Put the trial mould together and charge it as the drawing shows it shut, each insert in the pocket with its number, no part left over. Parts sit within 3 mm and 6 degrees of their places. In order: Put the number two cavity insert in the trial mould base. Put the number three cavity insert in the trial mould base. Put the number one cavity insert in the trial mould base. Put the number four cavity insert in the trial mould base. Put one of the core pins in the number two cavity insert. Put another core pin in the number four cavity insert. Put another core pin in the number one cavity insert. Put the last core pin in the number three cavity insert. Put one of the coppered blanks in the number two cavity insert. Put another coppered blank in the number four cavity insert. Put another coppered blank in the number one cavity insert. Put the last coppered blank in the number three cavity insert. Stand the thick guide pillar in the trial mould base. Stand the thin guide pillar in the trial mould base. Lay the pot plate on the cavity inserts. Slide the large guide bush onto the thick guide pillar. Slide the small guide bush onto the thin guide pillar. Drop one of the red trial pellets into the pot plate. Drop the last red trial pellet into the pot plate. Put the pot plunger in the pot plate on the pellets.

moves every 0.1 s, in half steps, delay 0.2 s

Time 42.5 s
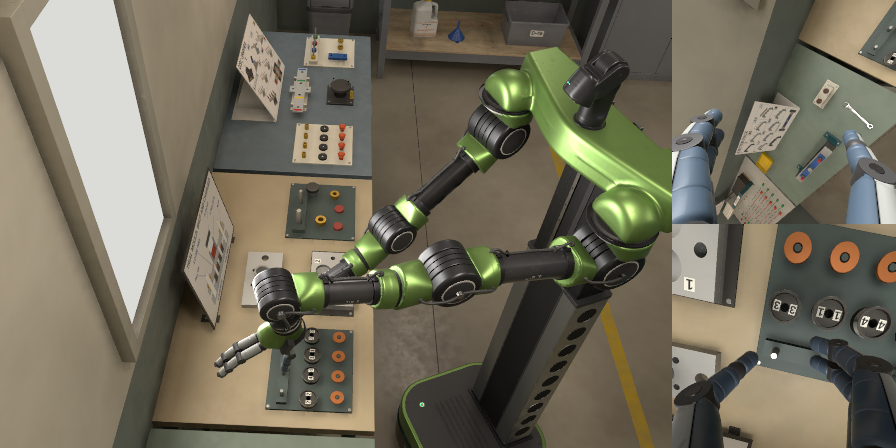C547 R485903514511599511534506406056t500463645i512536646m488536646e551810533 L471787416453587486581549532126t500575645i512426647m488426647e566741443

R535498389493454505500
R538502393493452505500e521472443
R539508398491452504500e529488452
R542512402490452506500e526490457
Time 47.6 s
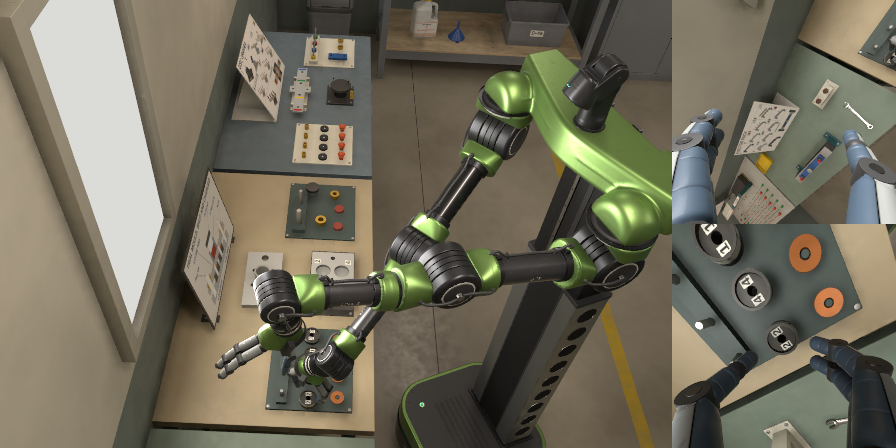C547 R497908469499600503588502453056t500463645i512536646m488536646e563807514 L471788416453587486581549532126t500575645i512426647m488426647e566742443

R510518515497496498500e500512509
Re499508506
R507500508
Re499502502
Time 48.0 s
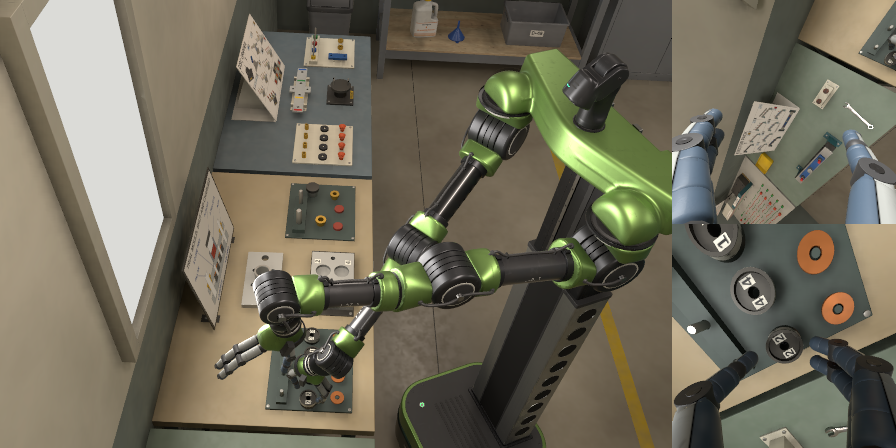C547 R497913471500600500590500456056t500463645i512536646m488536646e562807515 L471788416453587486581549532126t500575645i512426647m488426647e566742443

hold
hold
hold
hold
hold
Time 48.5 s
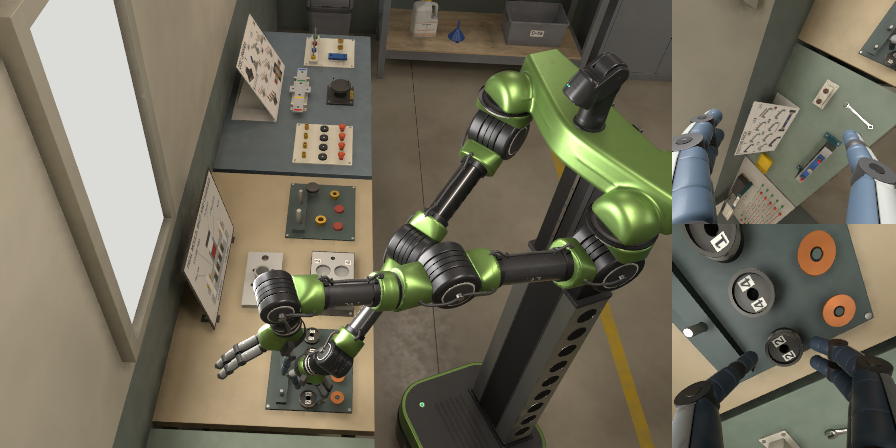C547 R497913471500600500590500456056t500463645i512536646m488536646e562807515 L471788416453587486581549532126t500575645i512426647m488426647e566742443

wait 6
R504496505e505518507 L510500506
Re513538517 L510502506
Re521554523 L510506506
R506494506e519552522 L511508504
Re515542518 L511510504
Re511534513 L511512504
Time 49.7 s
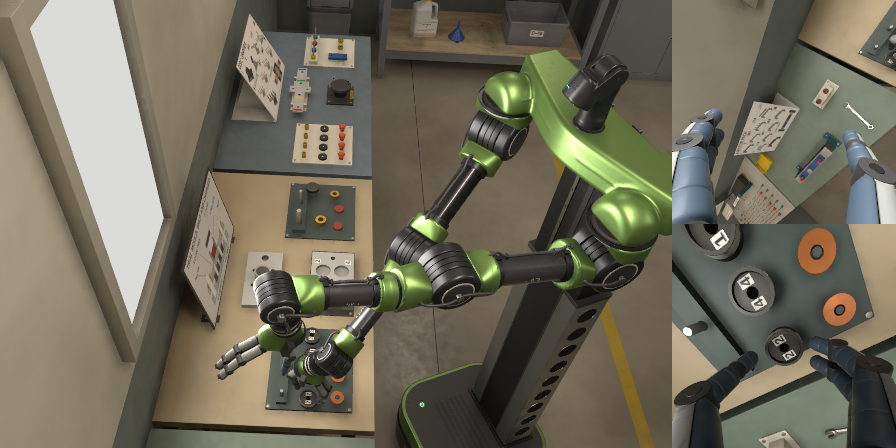C547 R497913471500600500590500456056t500463645i512536646m488536646e565815519 L471789416453587486581549532126t500575645i512426647m488426647e566743443

Re508532509 L509514505
Re507530508 L509516505e500520500
Re505530507 L509518505e500522500
Re505528507 L510518506e500522500
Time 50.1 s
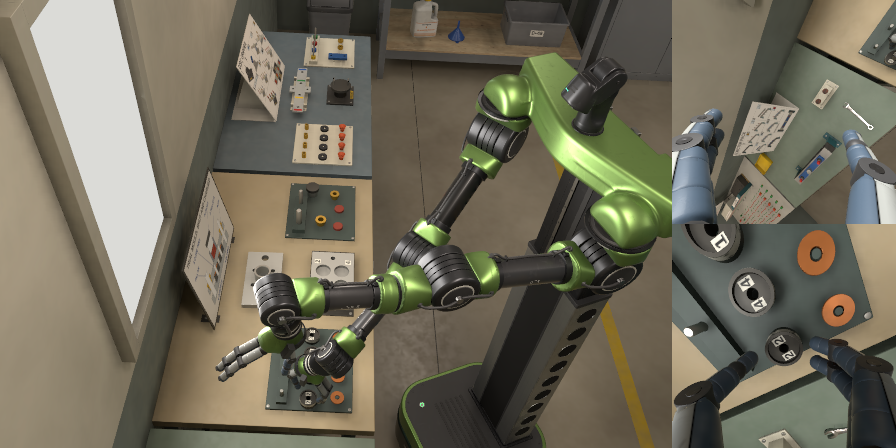C547 R497913471500600500590500456056t500463645i512536646m488536646e567820521 L471791416453587486581549532126t500575645i512426647m488426647e566745443

Re504528505 L511518504e500524500
Re503526504 L511518504e500524500
Re503526504 L510520503e500524500
Re501524503 L509520505e500524500
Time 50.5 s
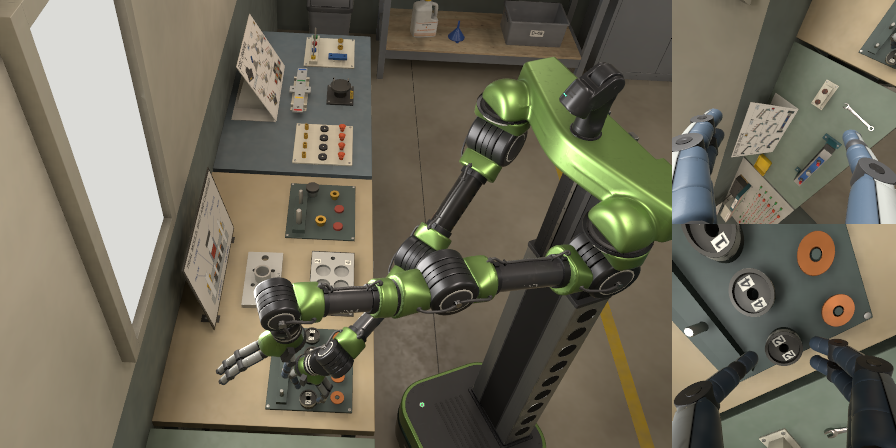C547 R497913471500600500590500456056t500463645i512536646m488536646e569827523 L471794416453587486581549532126t500575645i512426647m488426647e566748443

Re501522503 L509520505e500524500
R503498504e499520502 L510518506e500524500
Re500520500 L510518506e500522500
L510518506e500520500
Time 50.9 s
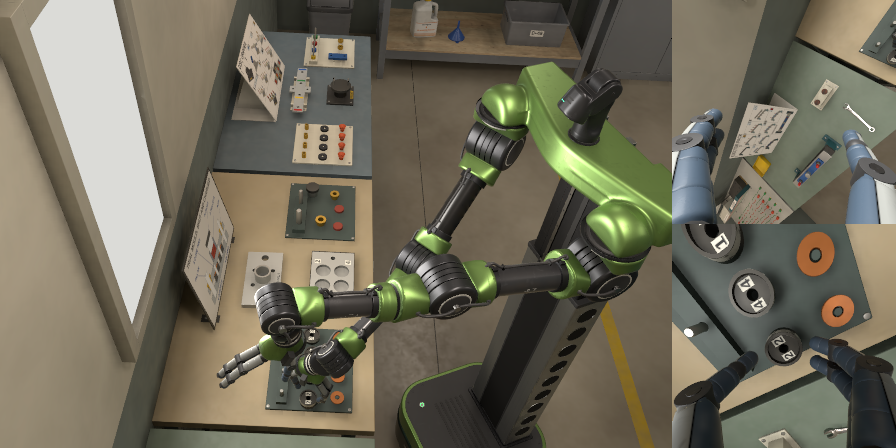C547 R498913471500600500590500456056t500463645i512536646m488536646e571833525 L471798416453587486581549532126t500575645i512426647m488426647e566753443

Re498514499 L510516503e500518500
L510514503e503518499
L510512503
Re497508498 L509510505e500514500
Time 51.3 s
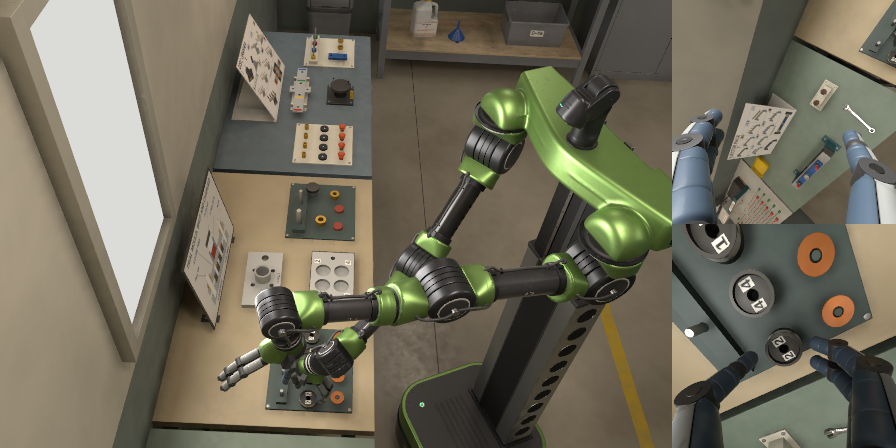C547 R498913471500600500590500456056t500463645i512536646m488536646e572837526 L471801416453587486581549532126t500575645i512426647m488426647e566756443

L509508505
L510506506
hold
hold
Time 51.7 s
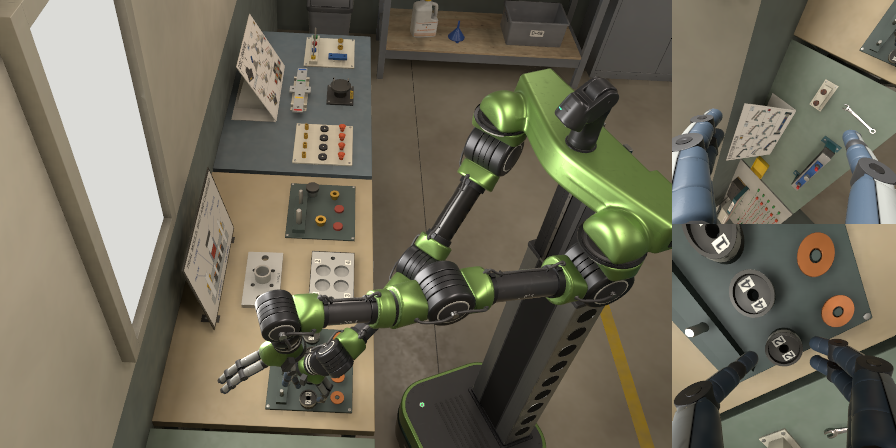C547 R498913471500600500590500456056t500463645i512536646m488536646e572839526 L471803416453587486581549532126t500575645i512426647m488426647e566757443

R498498499500502500500
R496500495
R496502495499504502500
R499506497
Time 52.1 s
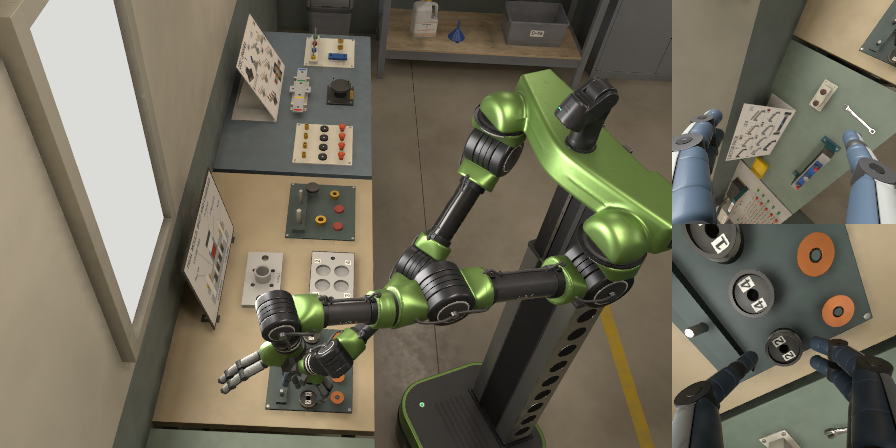C547 R497913471500600500590500455056t500463645i512536646m488536646e571838525 L471803416453587486581549532126t500575645i512426647m488426647e566757443

R500506500
R501502503500500500500
hold
R503498504
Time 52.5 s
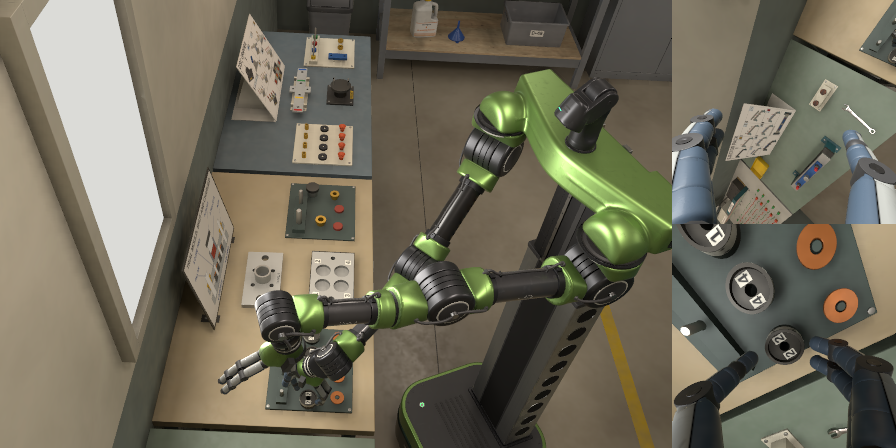C547 R496914470500600500589500454056t500463645i512536646m488536646e570837524 L471803416453587486581549532126t500575645i512426647m488426647e566757443

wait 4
R502500501
hold
hold
hold
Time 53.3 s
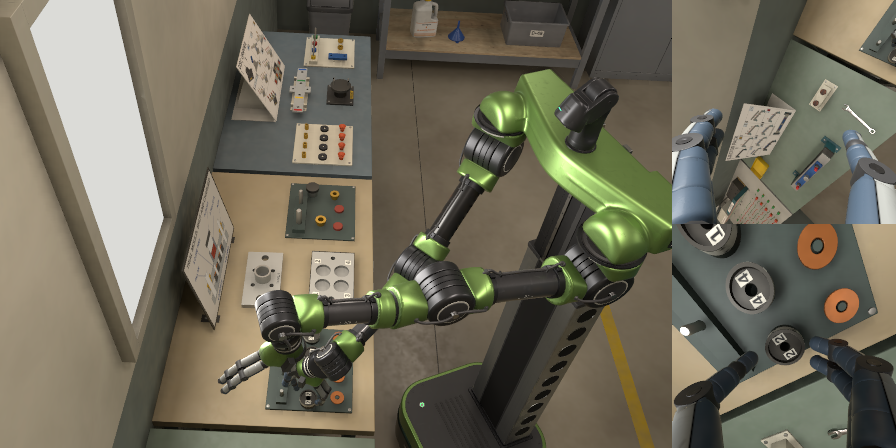C547 R496914470500600500589500455056t500463645i512536646m488536646e570836524 L471803416453587486581549532126t500575645i512426647m488426647e566757443

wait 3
R503506504
R503516504
R503522504
R503522504e488486489
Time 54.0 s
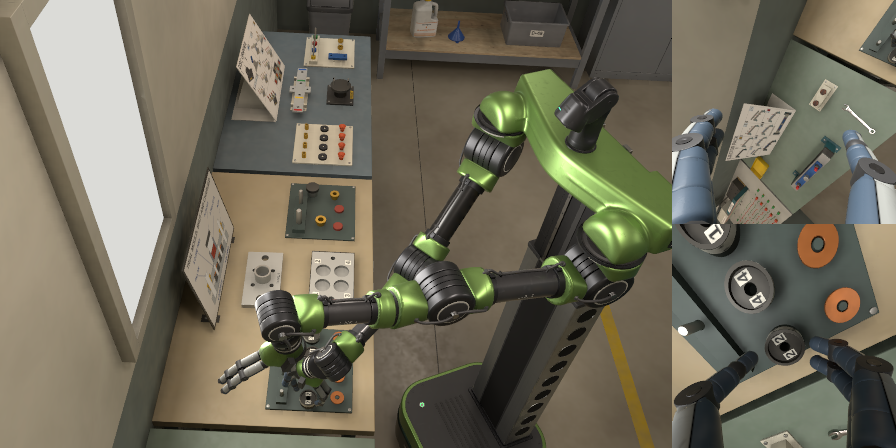C547 R496915470500600500589500455056t500463645i512536646m488536646e570836523 L471803416453587486581549532126t500575645i512426647m488426647e566757443

R503516504e489488491
R503512502
hold
hold
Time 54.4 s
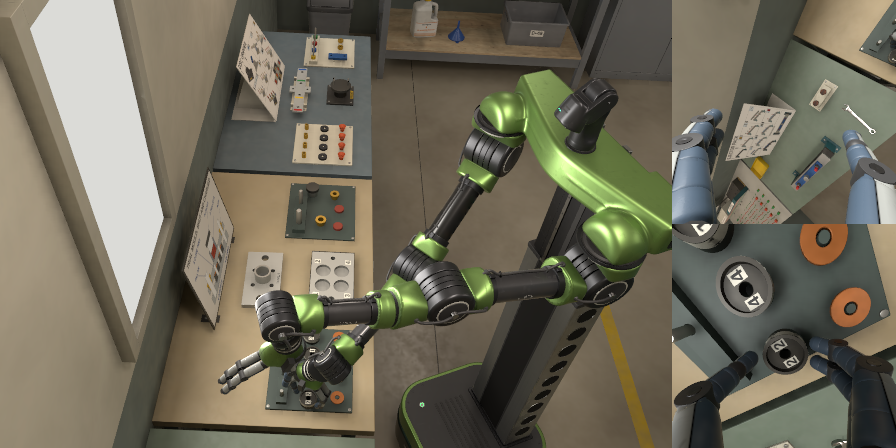C547 R496919470500600500589500455056t500463645i512536646m488536646e569835522 L471803416453587486581549532126t500575645i512426647m488426647e566758443

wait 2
Rt500505500i500495500m500495500
hold
Rt500505500
Rt500505500i500495500m500495500
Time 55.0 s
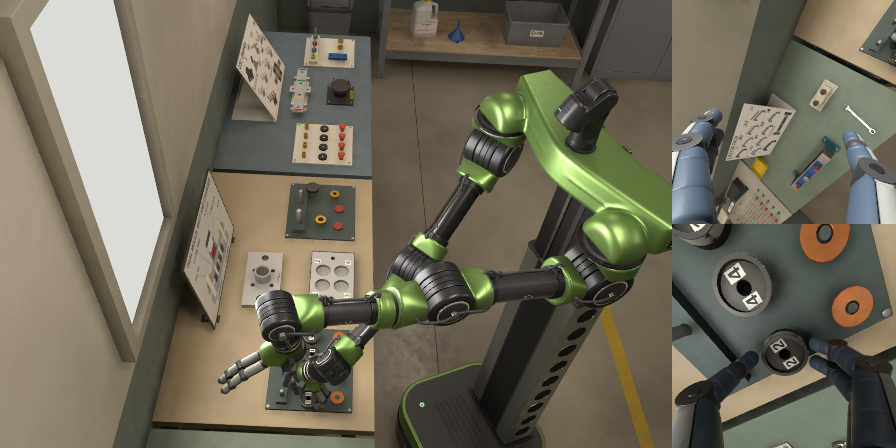C547 R496920470500600500589500455052t500465645i512534646m488534646e568834522 L471803416453587486581549532126t500575645i512426647m488426647e566757443

Rt500505500i500495500m500495500
Rt500500501i500499500
Rt500505499i500497499
Rt500515496i500489498m500490498
Rt500524491i500482495m500483495
Rt500525491i500481495m500481494
Ri500480494m500480494
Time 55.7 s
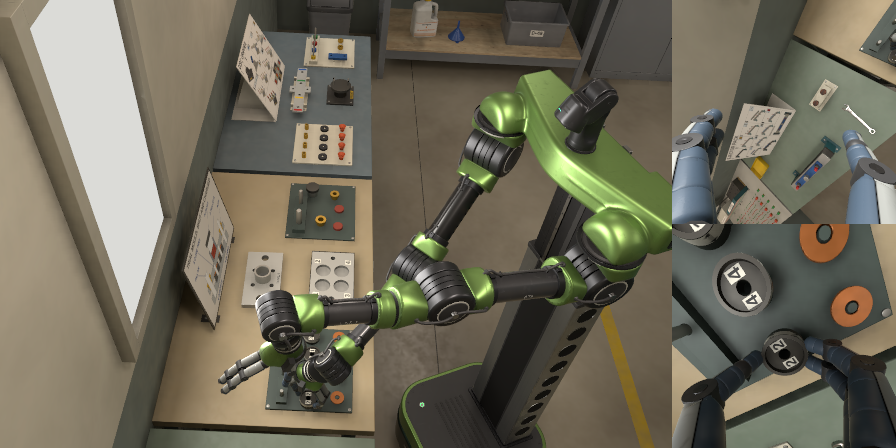C547 R496920470500600500589500455043t500470645i512530646m488529647e568834522 L471803416453587486581549532126t500575645i512426647m488426647e566758443

Ri500479494
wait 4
R504496505
hold
hold
hold
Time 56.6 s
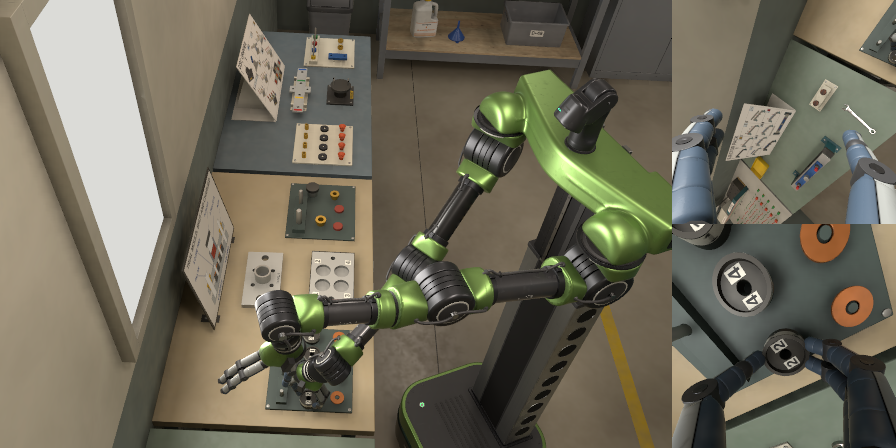C547 R496920470500600500589500454041t500471644i512530646m488529646e568834522 L471803416453587486581549532126t500575645i512426647m488426647e566757443

R503488504
R502476505
R502458513
R505446528500502500500
R508446559500506500500
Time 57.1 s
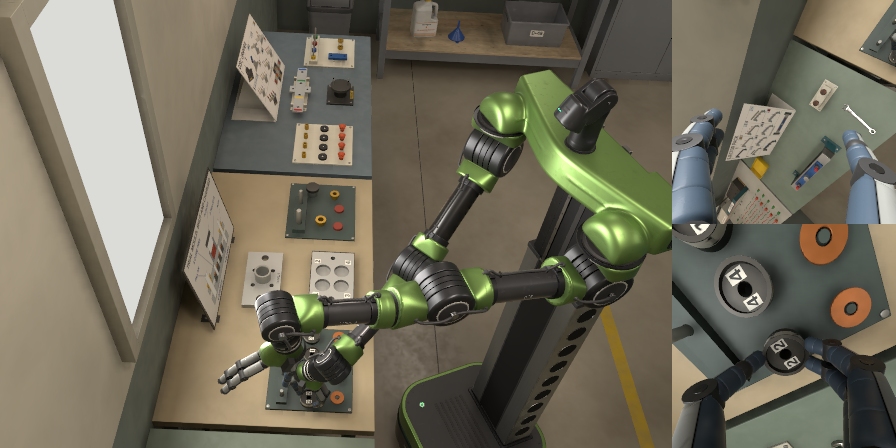C547 R496918470500600500589500455041t500471644i512530646m488529646e570836524 L471803416453587486581549532126t500575645i512426647m488426647e566757443

R512456589500508500500
R513472615500510500500
R513480627500512500500
R512486633500512500500
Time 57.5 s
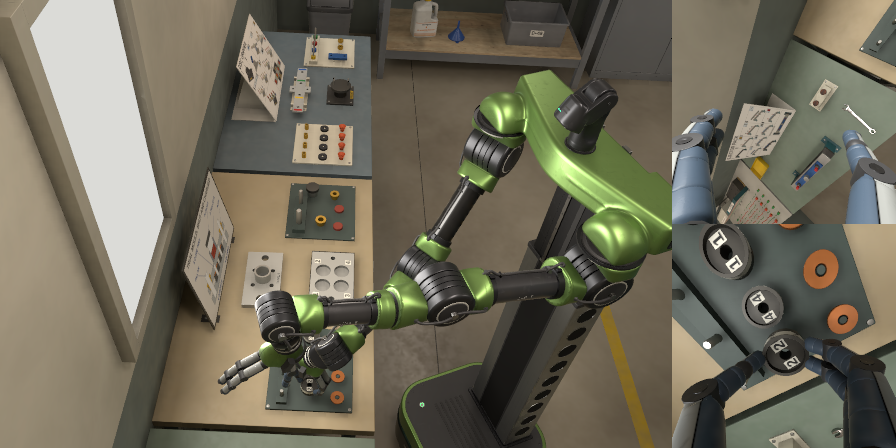C547 R497910480500600500588500452041t500471644i512530646m488529646e576847535 L471803416453587486581549532126t500575645i512426647m488426647e566757443

R513488636500512500500
R513490636500512500500
R514492634501512498500
R514492634501514498500
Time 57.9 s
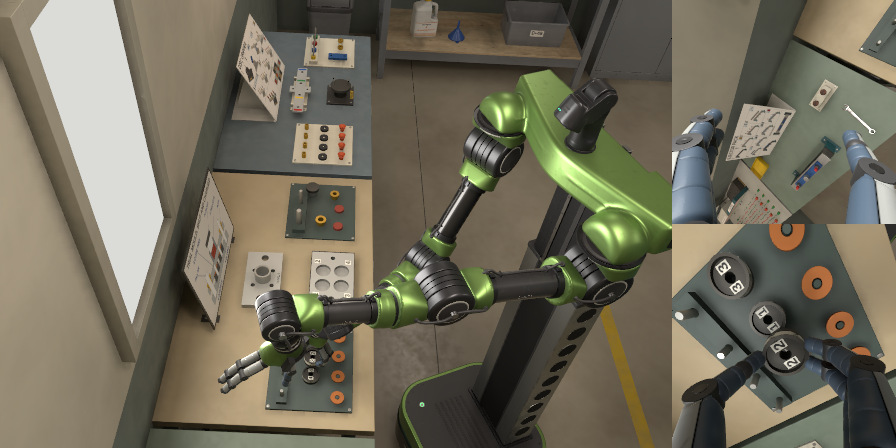C547 R499908500499600499584500446041t500471644i512530646m488529646e582854545 L471803416453587486581549532126t500575645i512426647m488426647e566757443

R514494634500514500500
R514496634502514501500
R514498634502512501500
R514500634500512500500
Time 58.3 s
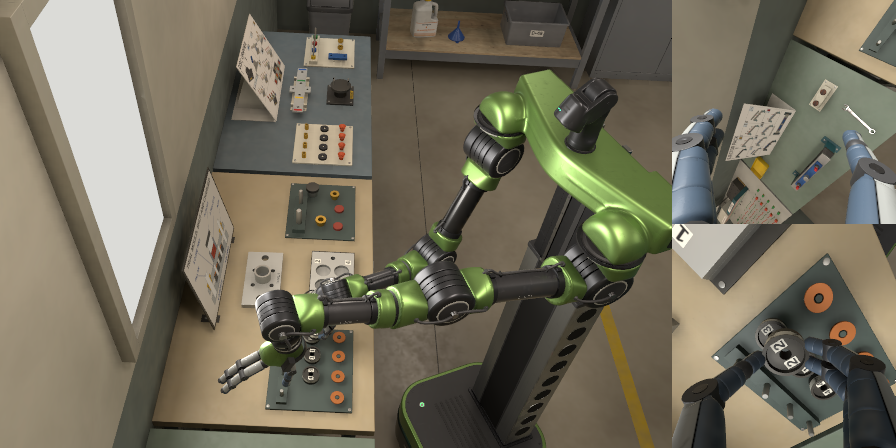C547 R501907526500600499579499439041t500471644i512530646m488529646e591861560 L471803416453587486581549532126t500575645i512426647m488426647e566758443

R514502634500512500500
R512502633500512500500
R512504633503512499500
R512504633502512501500
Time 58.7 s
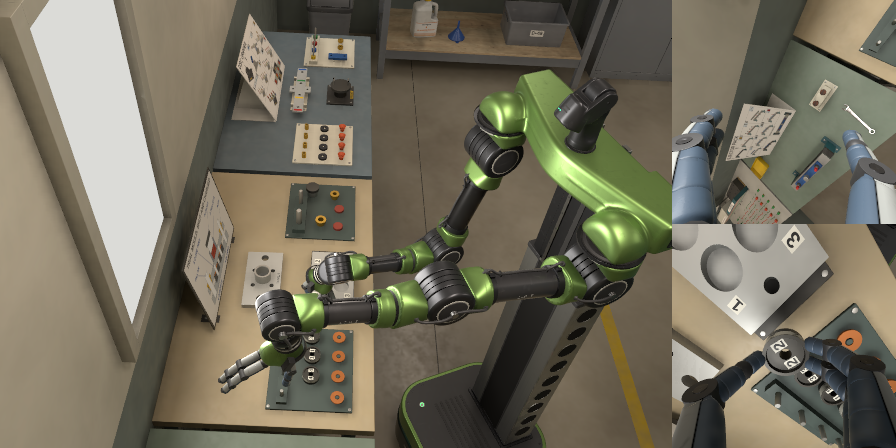C547 R503907549500600499575499434041t500471644i512530646m488529646e598863567 L471803416453587486581549532126t500575645i512426647m488426647e566758443

R515506632502512501500
R513506627500512500500
R514508618502512501500
R510510593502510501500
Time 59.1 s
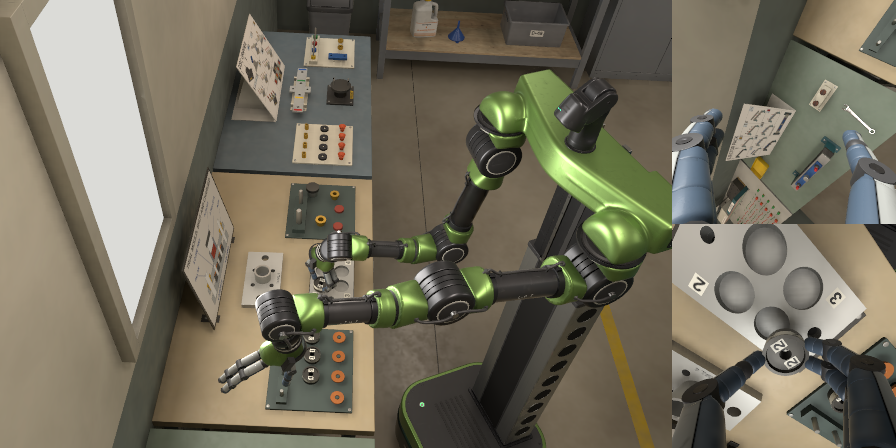C547 R504909571500600499570499429041t500471644i512530646m488529646e603864572 L471803416453587486581549532126t500575645i512426647m488426647e566758443

R509512565
R506510538
R504508518500502500500
R503504506
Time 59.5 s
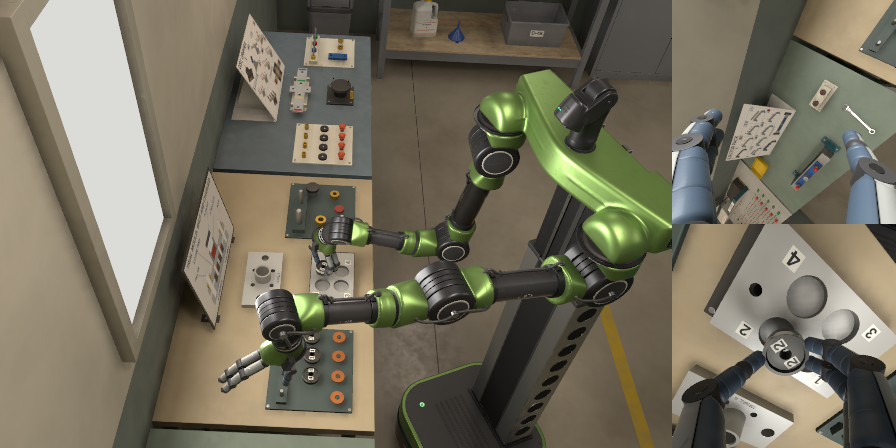C547 R506911586500600499566499425041t500471644i512530646m488529646e604865573 L471803417453587486581549532126t500575645i512426647m488426647e566758443

hold
hold
hold
hold
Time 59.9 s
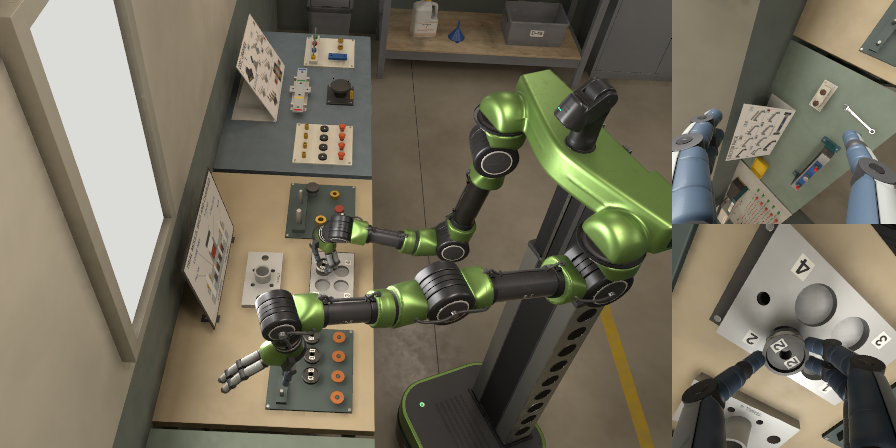C547 R506912588500600499566499425041t500471644i512530646m488529646e604865574 L471803417453587486581549532126t500575645i512426647m488426647e566758443

hold
R501498498
R502498497
hold
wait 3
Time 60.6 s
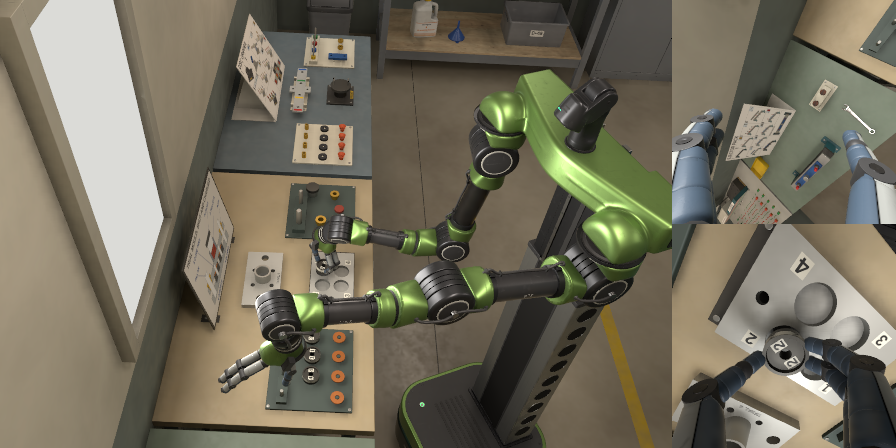C547 R506913588500600499566499425041t500471644i512530646m488529646e604865574 L471803417453587486581549532126t500575645i512426647m488426647e566758443

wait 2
R500498500501500498500
R499502502
R499506502501500498500
R502508501
R502506501500498500500
R503504499500492500500
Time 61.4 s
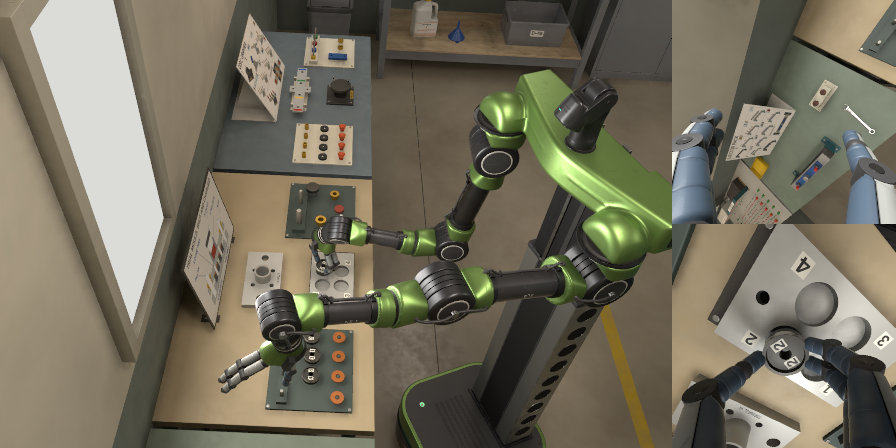C547 R505914588501600499566499425041t500471644i512530646m488529646e603864574 L471803417453587486581549532126t500575645i512426647m488426647e566758443

R503502499500484500500t500523493m500479494
R503502499500474500500
R503500499500466500500
R503500499500462500500
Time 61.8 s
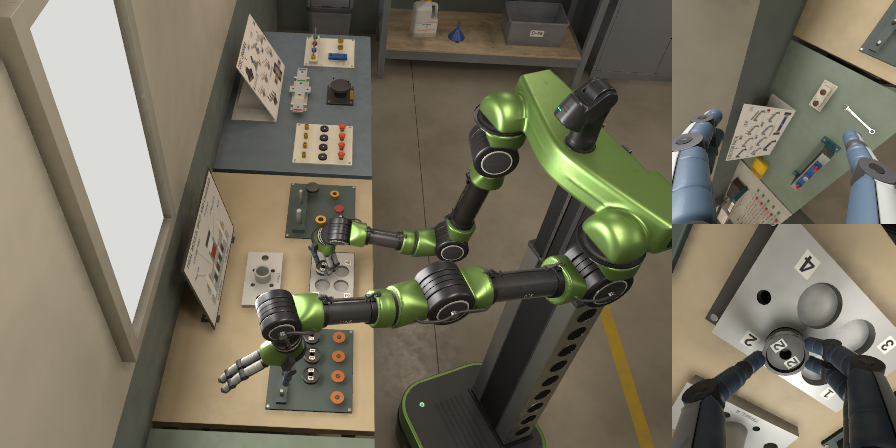C547 R505915588501600499570499428041t500471645i512530646m488529646e604865574 L471803417453587486581549532126t500575645i512426647m488426647e566758443

R503498499500464500500
R503500499499468502500
R503502499499474502500
R503504499499482502500
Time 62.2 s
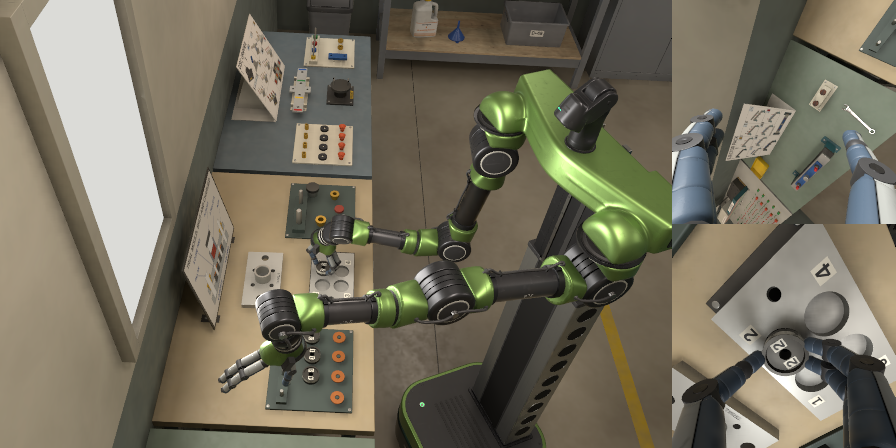C547 R505916588502600500582498443041t500471645i512529646m488529646e606865574 L471803417453587486581549532126t500575645i512426647m488426647e566758443

R503508499500488500500
R503510499
hold
R501496498500500500500
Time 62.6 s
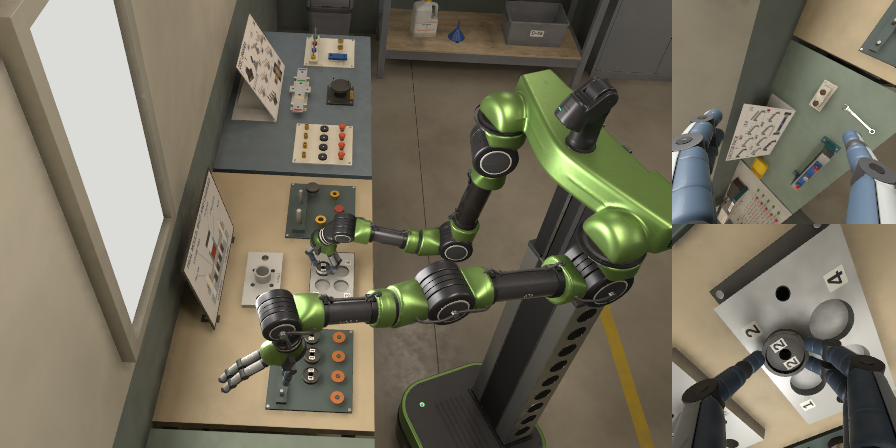C547 R505916588501600499589499454041t500471645i512529646m488528646e607865574 L471803417453587486581549532126t500575645i512426647m488426647e566758443

hold
hold
hold
hold
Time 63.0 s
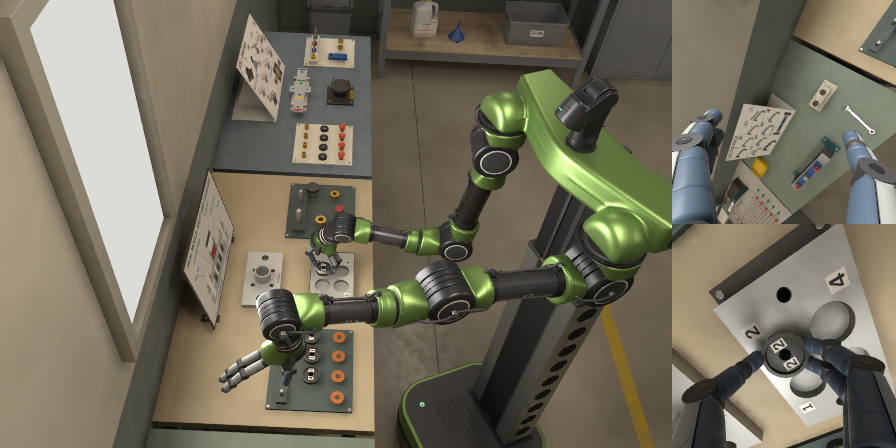C547 R505916588502600499589498454041t500471645i512529646m488528646e607865574 L471803417453587486581549532126t500575645i512426647m488426647e566758443

hold
R502494497502510501500
R501490498500520500500
R501488498500532500500
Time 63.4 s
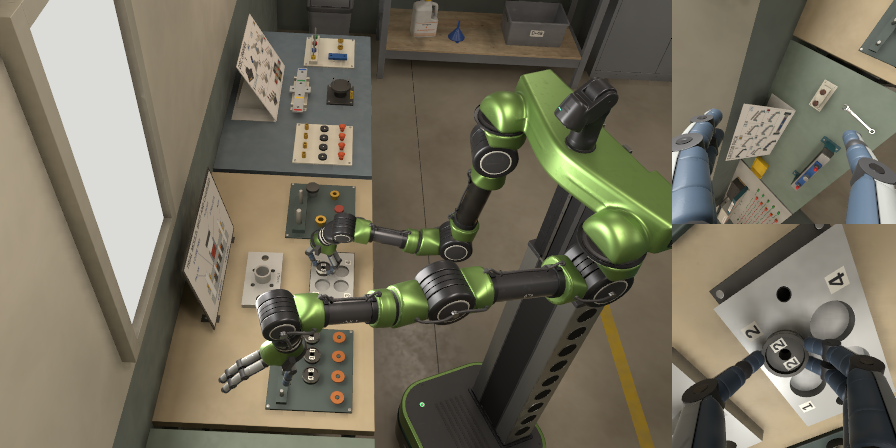C547 R505916588501600500588499453041t500471645i512529646m488528646e607865574 L471803417453587486581549532126t500575645i512426647m488426647e566758443

R501486498499540502500
R503484499502542501500
R502484501502538501500
R502486501500530500500
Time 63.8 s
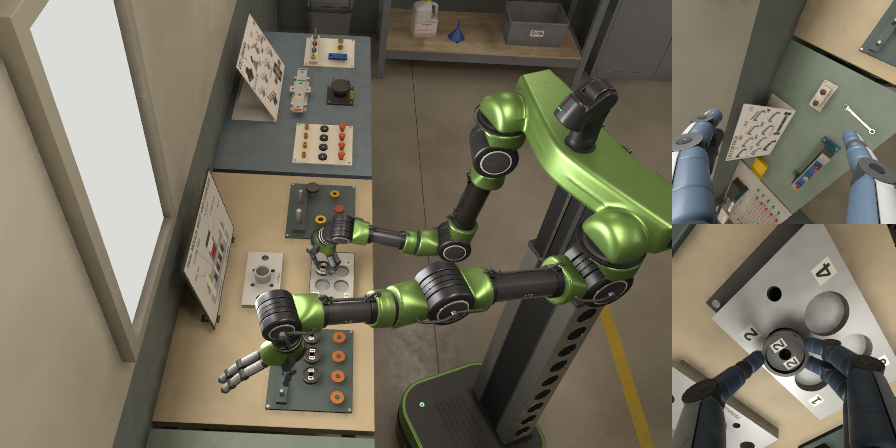C547 R505915588501600499577499436041t500471645i512529646m488528646e605865574 L471803416453587486581549532126t500575645i512426647m488426647e566758443

R502490501500522500500
hold
hold
hold
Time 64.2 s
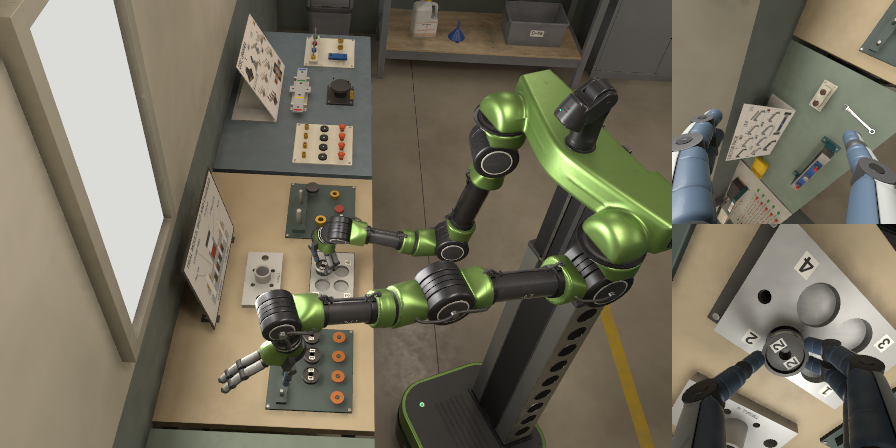C547 R505914588501600499567499425041t500471645i512529646m488528646e603864574 L471803417453587486581549532126t500575645i512426647m488426647e566758443

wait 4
R503498499504500497500
R502500497511500492500
R502502497514500492500
R501502498513500493500
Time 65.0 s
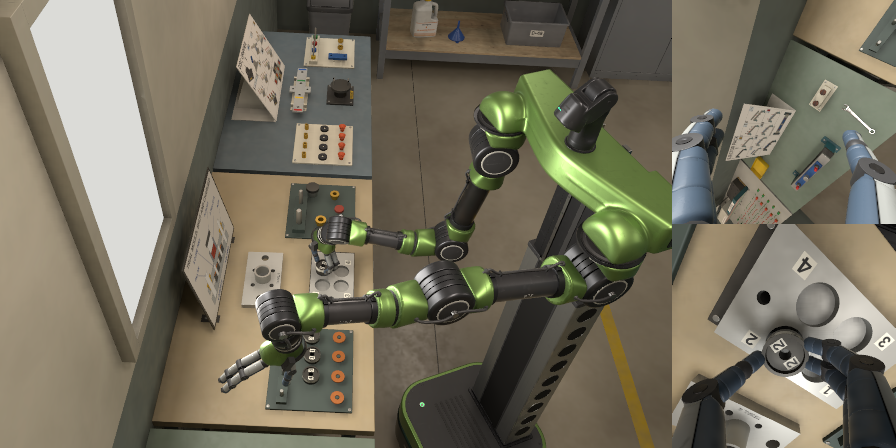C547 R505914588502600500566499425041t500471645i512529646m488528646e602864573 L471803417453587486581549532126t500575645i512426647m488426647e566758443

R503502499506498497500
R503502499503494499500
R504502500500484500500
R504502500500474500500
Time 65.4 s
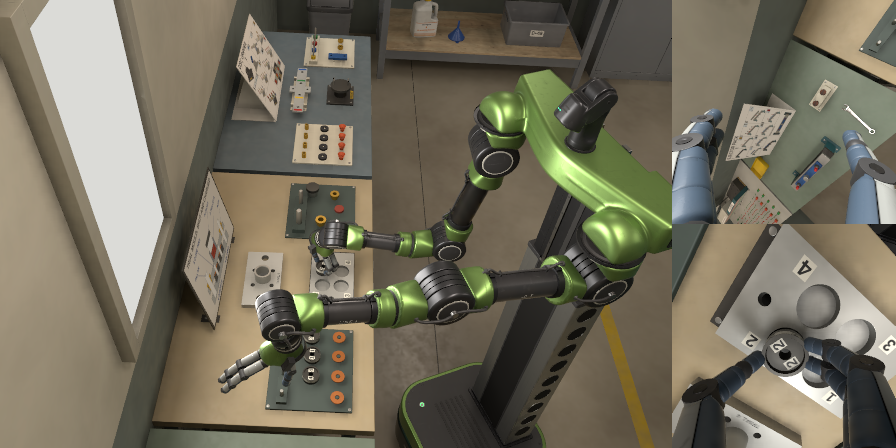C547 R505915588505600507567502425041t500471645i512529646m488528646e601864573 L471803416453587486581549532126t500575645i512426647m488426647e566758443

R503500499500466500500
R501500498499464502500
R501498498499464502500
R503500499499468502500
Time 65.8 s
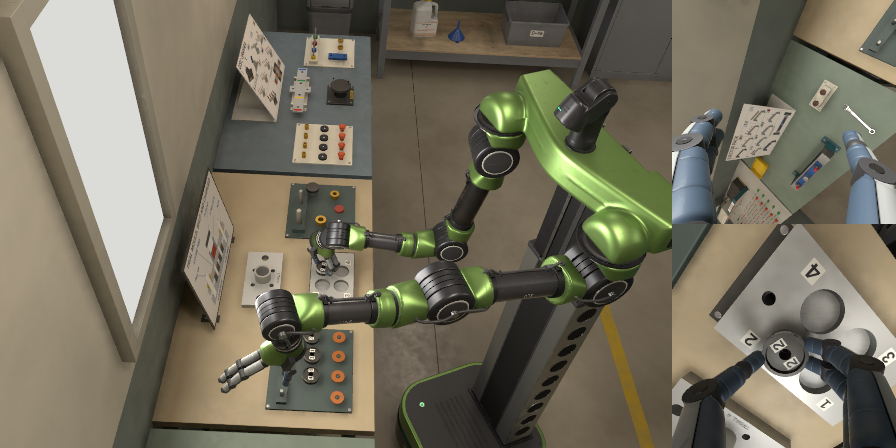C547 R505915588505600508577501436041t500471645i512529646m488528646e604865573 L471803417453587486581549532126t500575645i512426647m488426647e566758443

R503502499500474500500
R503502499500482500500
R503504499500488500500
R503504499
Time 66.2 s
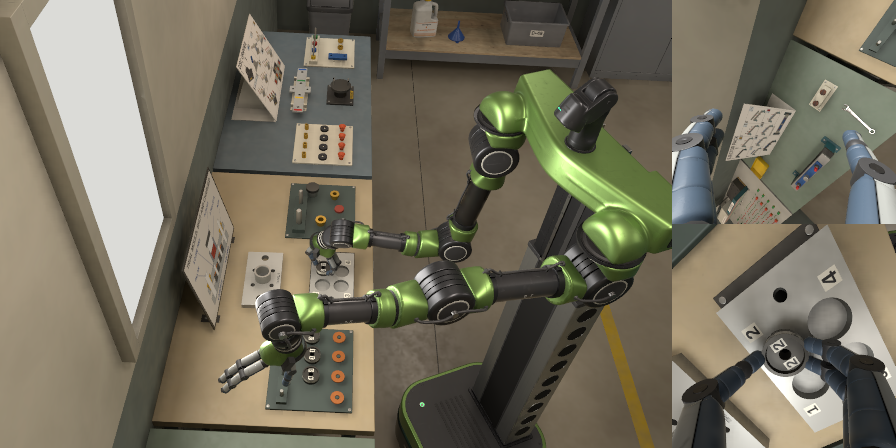C547 R505916588503600508587501450041t500471645i512529646m488528646e606865573 L471803417453587486581549532126t500575645i512426647m488426647e566758443

R503504499
hold
hold
hold
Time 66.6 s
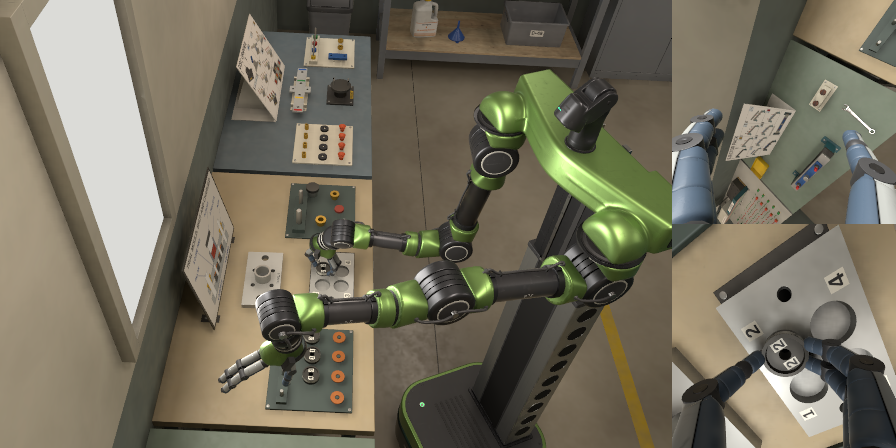C547 R505917588503600508589501455041t500471645i512529646m488528646e607865573 L471803417453587486581549532126t500575645i512426647m488426647e566758443

R503498499t500518495i500484496m500485496
Rt500506499i500495499m500495499
Rt500499500i500501500m500501500
Rt500498500i500502500m500502500
Rt500498500i500503500m500504500
